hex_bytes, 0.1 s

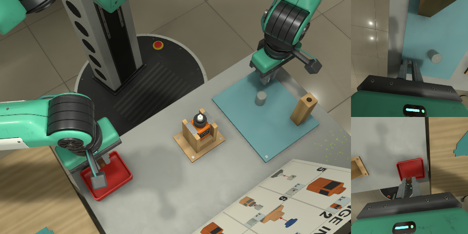R -192 757 261, 0 100 1, -83 1 -56, 14. L 199 832 505, -1 100 0, -82 -1 -57, 14. Camera 856, -4 90 43, 100 4 0

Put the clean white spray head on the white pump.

800800800800800800FF880080873C800800800FF4
